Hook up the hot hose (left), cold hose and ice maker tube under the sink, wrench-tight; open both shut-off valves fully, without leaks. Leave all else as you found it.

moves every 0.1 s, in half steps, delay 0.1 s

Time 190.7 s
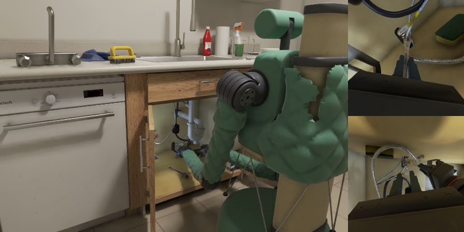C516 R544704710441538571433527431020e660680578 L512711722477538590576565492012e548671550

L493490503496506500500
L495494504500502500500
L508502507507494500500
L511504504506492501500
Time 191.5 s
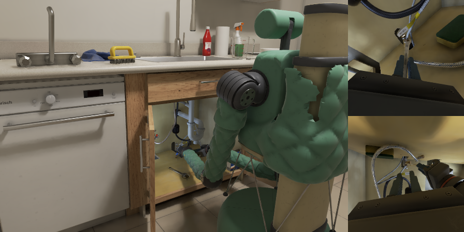C516 R544704710441538571433527431020e660680578 L512712724477538590575565492012e550671553

hold
hold
L500498500502502501500
L500498500504502500500
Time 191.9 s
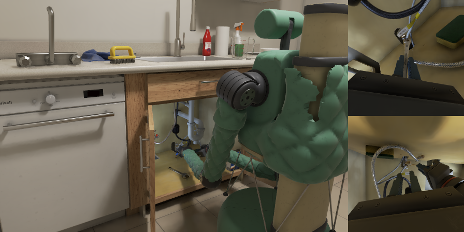C516 R544704710441538571433527431020e661680578 L512711724477538590576565492012e549671553

L498498503502504501500
L495494509497506501500
L492488509491510499500
L490486505488516497500
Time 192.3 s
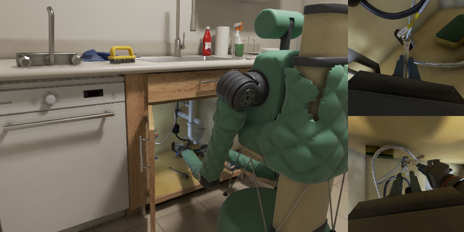C516 R544704710441538571433527431020e660680578 L511711724479537590575566491013e546670553

L484484507485522498500e365466507
L481484508485524498500e354452515
L483482509485522498500e368444521
L485482510487520499500e391446526
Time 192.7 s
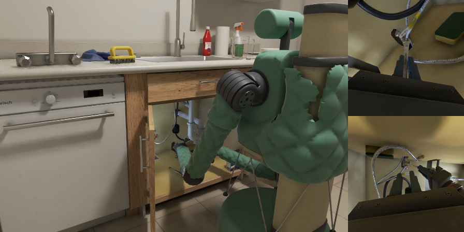C516 R544704710441538571433527431020e660680578 L509710725491547588574563474013e523665553

L490486508493512500500e437464520
L494490506497506501500e473482514
Le494492510
hold
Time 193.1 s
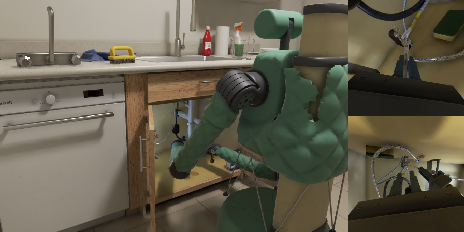C516 R544704710441538571433527431020e661680577 L507708726499553585572560464013e509658555

L500492504
Le522506506
Le544516505
Le557520506
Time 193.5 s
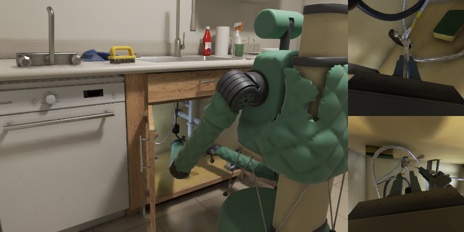C516 R544704710441538571433527431020e661680578 L507708726499553585571560463013e510659555

Le560518508
Le561516511
Le551512512
hold
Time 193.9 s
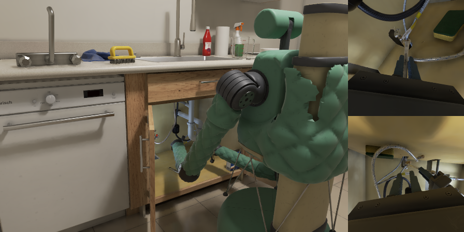C516 R544704710441538571433527431020e661680578 L507708726499553585571560463013e523664555

hold
L492490505496508500500
L488486509488516500500
L483482513484522500500
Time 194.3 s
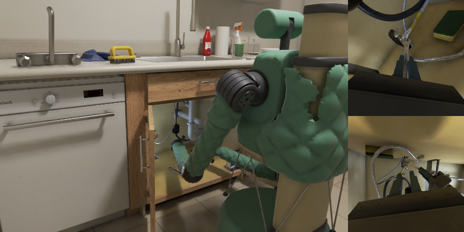C516 R544704710441538571433527431020e660680578 L506708726500554584571559462013e524664556

L482480515484524500500
L482480515484524500500
L485482514486520501500
L492486509493512500500
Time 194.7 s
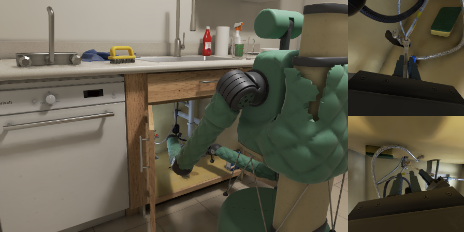C516 R544704710441538571433527431020e660680577 L503705728514564576564553444013e511656562

hold
hold
hold
L496490507497504501500
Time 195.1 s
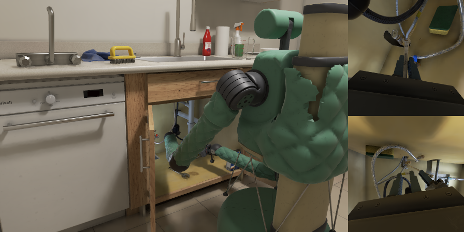C516 R544704710441538571433527431020e661680577 L502705728517567572561550439013e508653564

L495488509496508500500
L494488510496510500500
L495488509496510500500
hold
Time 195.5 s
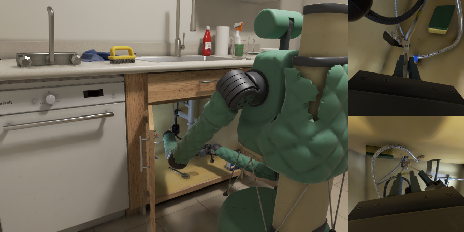C516 R544704710441538571433527431020e661680577 L501704729521569569558547434013e507651567

L499490506
hold
hold
L495490509497506501500
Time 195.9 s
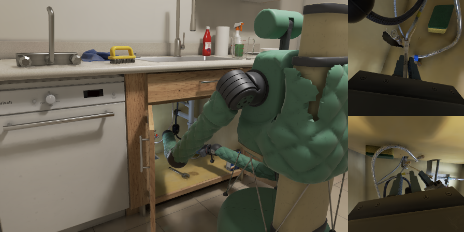C516 R544704710441538571433527431020e661680577 L501704729522570567557546433013e506649568

L494488510495510501500
L493488512493510500500
L493488512496510500500
L496490511497508501500
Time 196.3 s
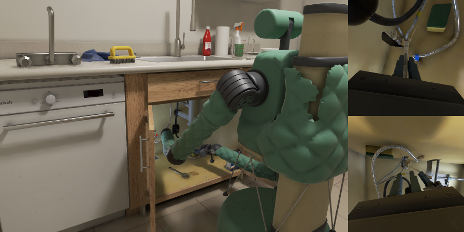C516 R544704710441538571433527431020e661680577 L500703730526573563554543427013e504647572

hold
hold
hold
L493486512500502500500
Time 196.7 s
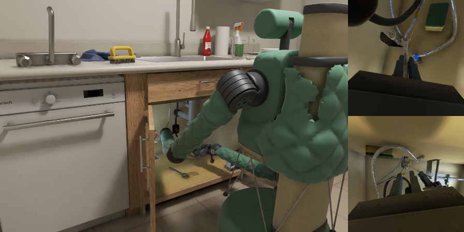C516 R544704710441538571433527431020e661680577 L500704730528574561552542425013e504645573

L492486514497506501500
L491484515497508501500
L490482517499508502500
L489482519
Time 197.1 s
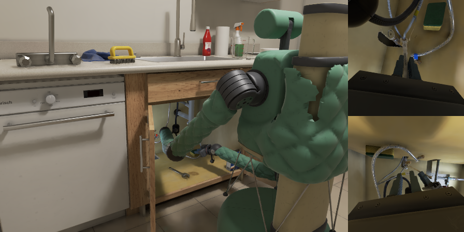C516 R544704710441538571433527431020e661680577 L500704730531576557550538422014e503643576

hold
hold
L500490504520482505500
L509496493532466505500
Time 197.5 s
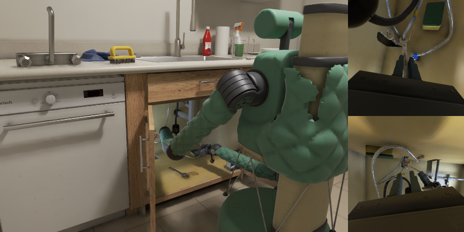C516 R544704710441538571433527431020e661680577 L500704730531577556549537422014e503642577

L508498486527474502500e517550440
L504496486
L497492486
L495492481
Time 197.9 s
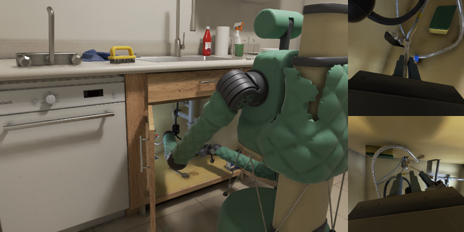C516 R544704710441538571433527431020e661680578 L501704729519568571559549436013e506651566

L492490474
L491488472
L495490481
hold
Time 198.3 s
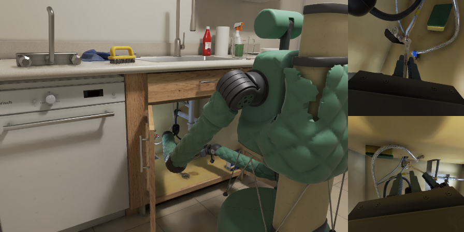C516 R544704710441538571433527431020e661680578 L499702723519568571559549436012e504653561

hold
hold
hold
L503496479504494500500
L510496457513488501500
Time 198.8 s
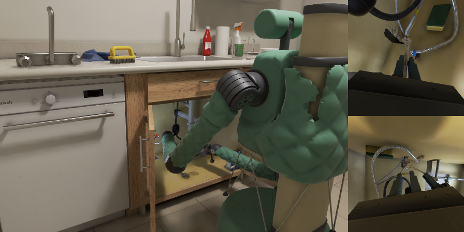C516 R544704710441538571433527431020e661680578 L500702723520568571559549436012e503653560

L516496438529488494500e519552402
L524492433544492485500e516550388
L530494431548492475500e515544390
L535494435545488468500e514532403
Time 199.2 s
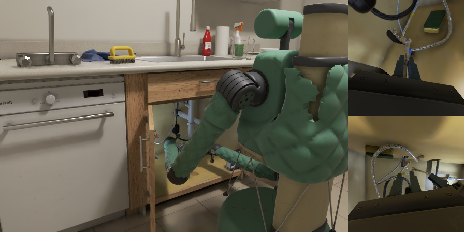C516 R544704710441538571433527430020e661680578 L502701714516557580565555448012e506662542

L540496438539484463500e516526414
L542500441533482457500e541532427
L544504447523478453500e575540438
L546506446517474452500e607546443
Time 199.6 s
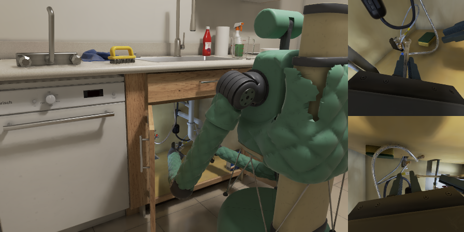C516 R544704710441538571433527431020e661680578 L511701699517524595583548473012e512669523

L548508447512472453500e615540445
L547510453508472456500e590528451
L543508463504474463500e495500462
L534506471500478472500e421480476
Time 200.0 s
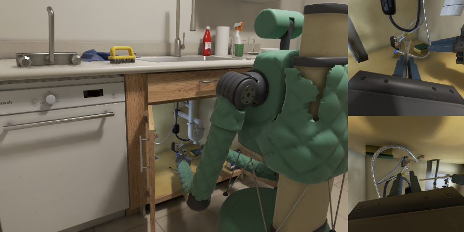C516 R544704710441538571433527431020e661680578 L520704689504511599598519494012e531676511

L527508470497480477500e423478484
L531512467494478475500e470490484
L542518457488468474500
L550526451480460474500
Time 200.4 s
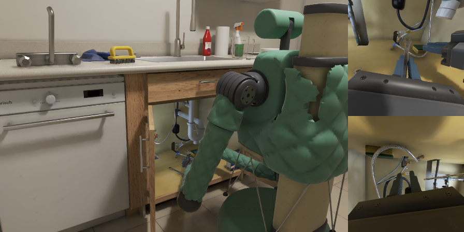C516 R544704710441538571433527431020e660680578 L527706682490513599600500510012e519673506

L552530448474456482500
L549532450470458491500
L538536455470464503500
L531540465474472508500
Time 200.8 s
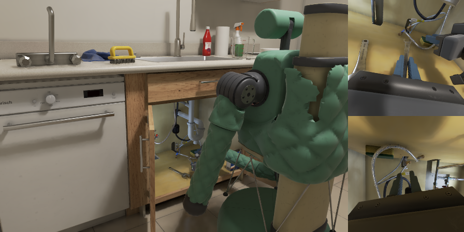C516 R544704710441538571433527431020e660680578 L537713672465532588592491539012e527676503

L513536482484484507500e537508513
L503530495
L499522502499500502500
L502512501499502502515
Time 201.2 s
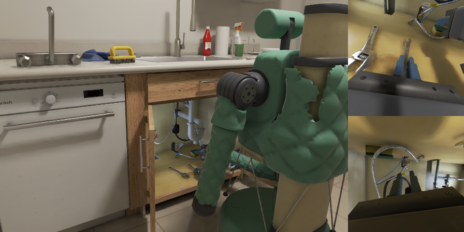C516 R544704710441538571433527431020e660680578 L540721667453541578586500552012e536678504

hold
L500498500500500500500
hold
hold
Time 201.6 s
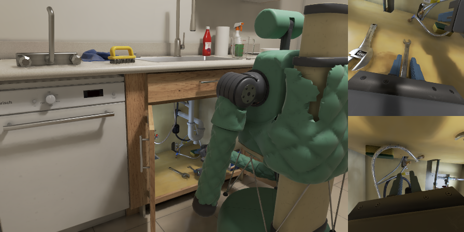C516 R544704710441538571433527431020e660680578 L541723668453542578586501551027e537678505

hold
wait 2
R511496481 L489476496503500499500
R524496461500498500500 L476456493507500497497
R537498438 L457454486512502496500
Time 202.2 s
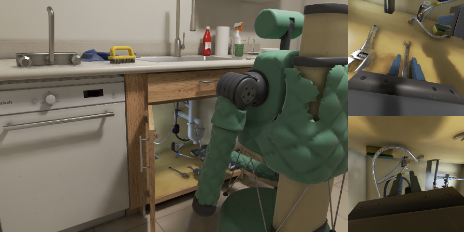C516 R545704707441538571433527430020e661680577 L539720667453541578586500551027e536678504

R544498426500496500500 L449470484516502493500e460490466
R550500416 L460486485512502496500
R551498419502496501500e583494452
R551498419e586490454 L500498500
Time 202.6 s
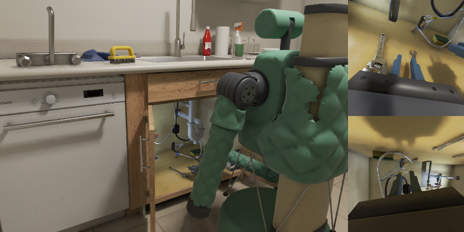C516 R555704692440538570435527429020e673680565 L531715664456536582586492550024e529676498

R550498420500496500500e586488458
R540498433e563488461
R530498450500498500500e545490468
R515496474e520494482
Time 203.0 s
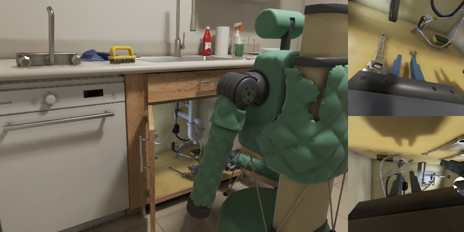C516 R564704677438538569437527428020e690678555 L531715664456536582586492550024e529676498

R505498491e506498494
Re501500503
hold
hold
L499494502
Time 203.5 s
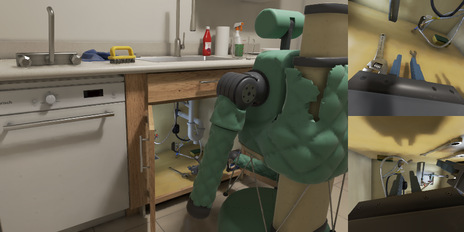C516 R566704675438538568437527427020e692677553 L531715664456536582586492550024e529676498

L499488506503502502500
L497480512508504502500
L494472517512504503500
L493462524516506505500e510502503
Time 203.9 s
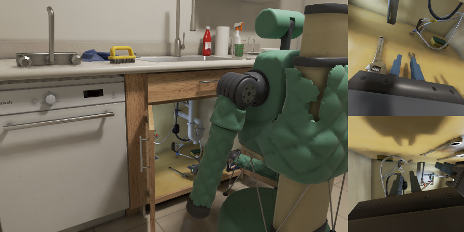C516 R566704675438538568437527427020e692677553 L531713666457533584587492548024e529676498

L495454527519508507500e513504505
L496448530523512509500e510504506
L498444531523514509500e508502507
L499442532523516509500e508502510
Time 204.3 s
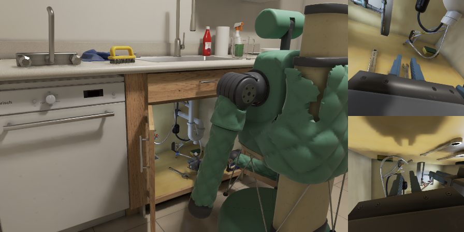C516 R566704675438538568437527427020e692677553 L530704672462518590591490541024e531677499

L505440534522520511500e510502511
L508444533520524514500e512504512
L512450531517526515500e512502512
L513460524512526514500e512502512
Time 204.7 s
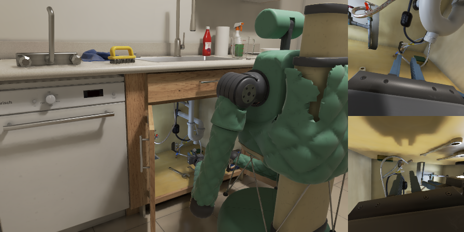C516 R566704675438538568437527427020e692677553 L531693679475502597597493525024e533677501

L514470523506526513500e510502511
L514482520501526514500e509502512
L510494518495526516500e508502514
L506508513488524516500e506502513
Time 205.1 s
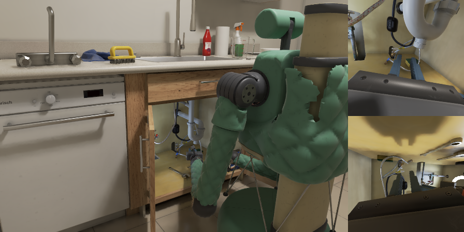C516 R565704675438538568437527427020e692677553 L534688684493498600600503507024e536678504

L499520509482522515500e506502513
L492528505477518514500e509500512
L485538502476514513500e509500512
L478544498471508513500e511502513
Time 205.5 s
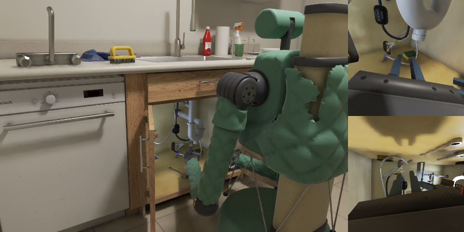C516 R565704675438538568437527427020e692677553 L533693686508512599599513491024e538678506

L469546493469504512500e512502512
L464548490468500511500e512502512
L460546485471498510500e512502512
L458542484472494509500e513502510
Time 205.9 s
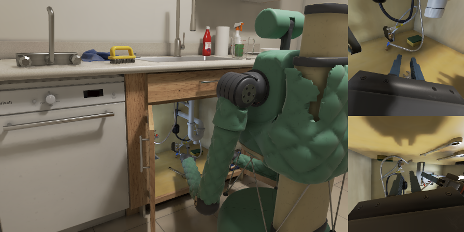C516 R566704675438538568437527427020e692677553 L526704684508533594597518485024e539678508

L459538482474494508500e511502509
L462532482477492507500e509500508
L466528482480492507500e508500507
L472520485484492504500e508500507
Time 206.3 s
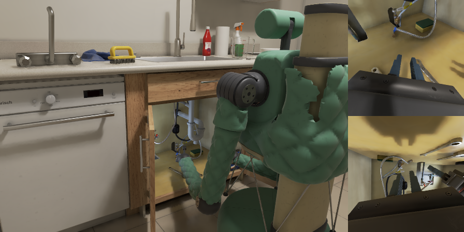C516 R566704675438538568437527427020e692677553 L518712680502550587597520486024e541679509

L478514489489494503500e506502506
L488506493493496503500e504500505
L495502497e502500504
hold
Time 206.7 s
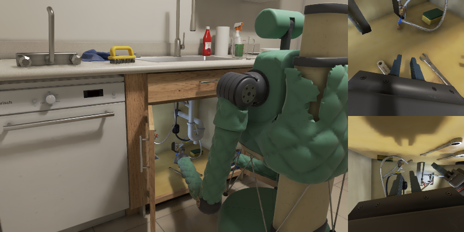C516 R566704675438538568437527427020e692677553 L514715678497556583597522488024e542679510

hold
hold
hold
Re514500515
Re526498530
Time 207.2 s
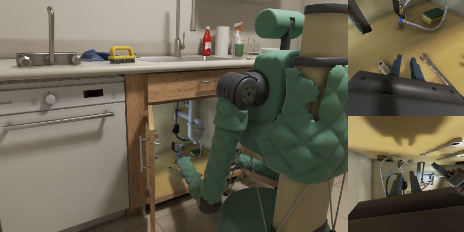C516 R565704675438538568437527427020e692677553 L514715678497556583597522488024e542679510

Re529496534
hold
R501498498
hold
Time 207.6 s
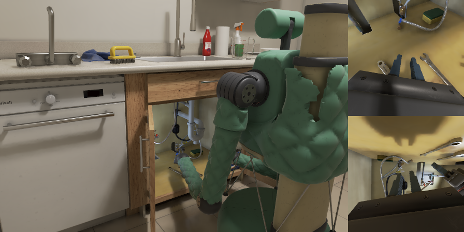C516 R566704675438538568437527427020e697677558 L514715678497556583597522488024e542679510

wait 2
B502500500
B512499500
L500498500498500499500 B526499500
B538498501
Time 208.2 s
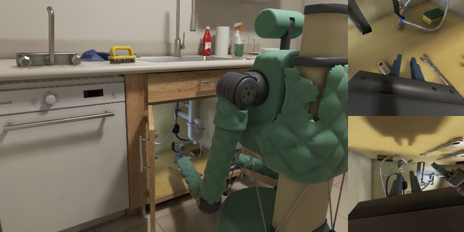C516 R565703676438538568437527427020e696677559 L513714680497555583597522488024e541679512

B541498501
B539498501
B528499500
hold
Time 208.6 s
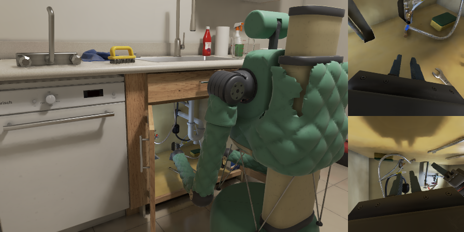C516 R557704690438538568437527427020e688677574 L505715694498556583597521488024e534679526

hold
hold
hold
hold
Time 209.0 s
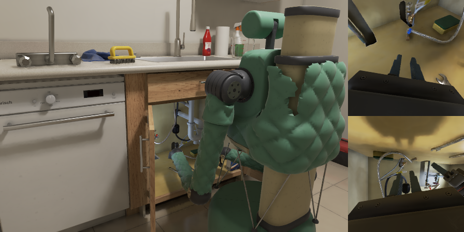C516 R555703693438538568437527427020e687677576 L504714696497556583597521488024e532679528

hold
hold
L508502507488504500500
L515508514474508501500
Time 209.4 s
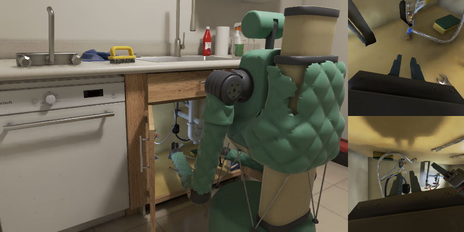C516 R555704693438538568437527427020e687677576 L504715696497556583597521488024e532679528

L522512522458512503500
L525516524449516504500e470484592
L527514528444516504500e463476608
L528514526442516503500e467470613
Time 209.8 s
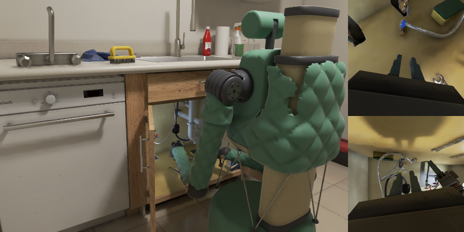C516 R555704693438538568437527427020e687677576 L508718700503576565595518475024e529677541

L529512529442518503500e473462626
L523510528443516501500e480454630
L506506532445504495500e487446637
L491500541448490490500e492436645
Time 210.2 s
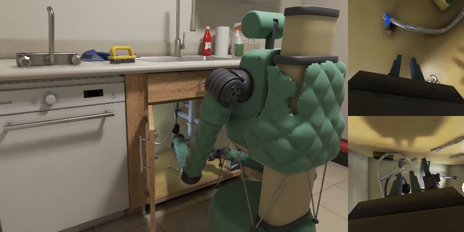C516 R555704693438538568437527427020e687677576 L513722706507595530591506460024e523670565

L470494545458476484500
L461488545471470482500
L465488530482474487500
L479492520489482491500
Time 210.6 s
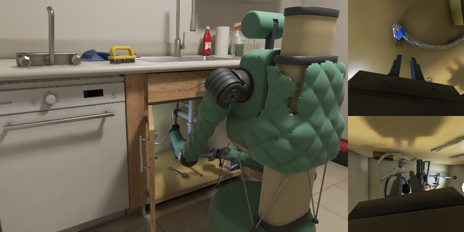C516 R555704693438538568437527427020e687677576 L510722714515599503595487471024e521657591

L489494510
L495496504498496499500
hold
hold
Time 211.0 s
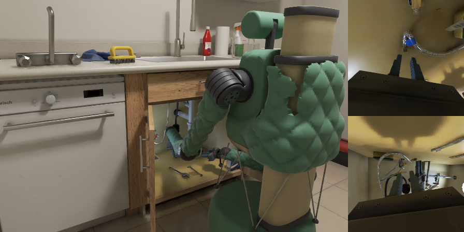C516 R555704693438538568437527427020e687677576 L506721718520598497596479482024e521653597

L500496500
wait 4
L498496499
hold
hold
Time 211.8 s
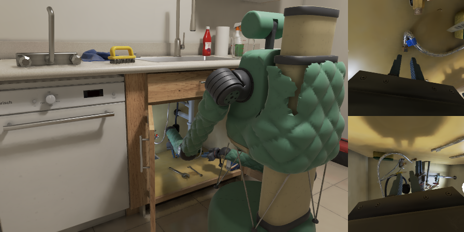C516 R555704693438538568437527427020e687677576 L505721718520598497596480483024e521653597

L500498500
hold
L499498502500498500500
L501502514498486499500
L502510527496474500500
L502514532497476501500
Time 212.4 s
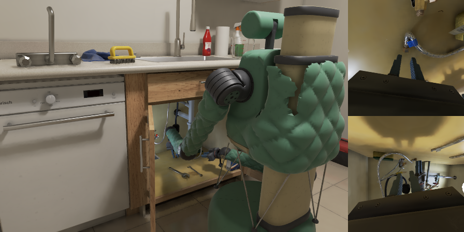C516 R555704693438538568437527427020e687677576 L505722719521598497597479486024e521652599

L499516525499488502500
L499508513500496500500
hold
L501500498500500500476
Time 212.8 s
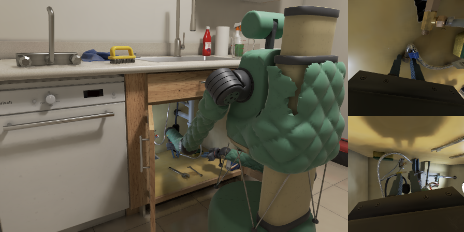C516 R555704693438538568437527427020e687677576 L505725724521598498598479498024e522647605

hold
hold
L499500497
hold
